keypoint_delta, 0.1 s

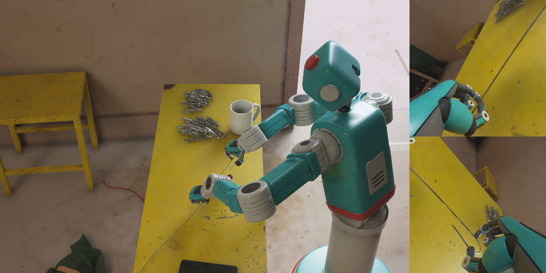R 61 1269 1364, 9 99 13, -78 -1 63, 8, tips 11 16 72, 12 40 73, 4 29 46, -7 27 40, -14 26 37. L -40 1316 1233, 8 99 11, 83 -1 -56, 0, tips 11 -26 72, 13 -33 72, 4 -28 48, -6 -27 42, -14 -26 38. Camera 1857, -2 65 76, 100 2 0

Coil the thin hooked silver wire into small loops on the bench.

R500500500494500505506500495t501502500i500499499m500500500r500500500l500500500 Lt501497499i501503498m500500498r500500498l501500499
